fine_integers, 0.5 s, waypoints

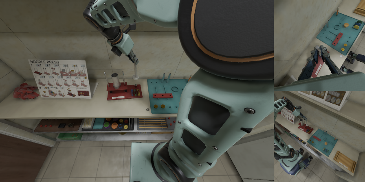R 483 158 328, 44 -37 -82, -64 -77 1, 11. Base. Camera -2 137 616, 65 1 -76, 2 -100 0
48269,15809,32778,26400,-9573,8308,1070,0,0,0

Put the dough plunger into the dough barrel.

42145,29262,35243,27535,-7456,8722,0,-5,-11,0
